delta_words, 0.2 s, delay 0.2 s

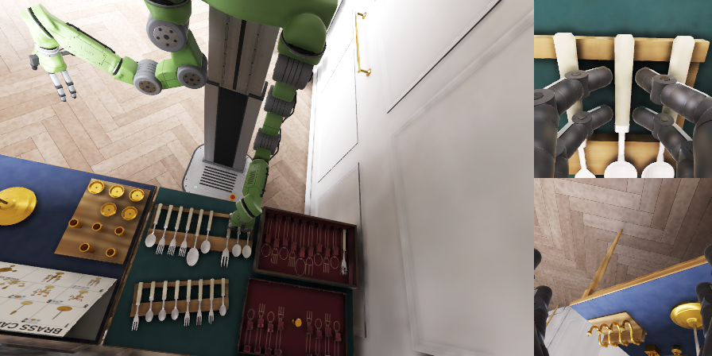R -614 840 718, -31 95 -2, 73 23 -65, 126, tips 18 -74 147, 18 74 147, -18 74 147, -18 -74 147. L 124 1077 281, 0 100 0, 100 0 -8, 18, tips 18 17 147, 18 -17 147, -18 -16 147, -18 17 146. Base. Camera 1100, 20 88 43, 97 -22 0

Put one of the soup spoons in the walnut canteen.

R right 0 L down 3 away 1 tipaway 0 close 2t500498500i500503500m500503500r500498501 B500500500
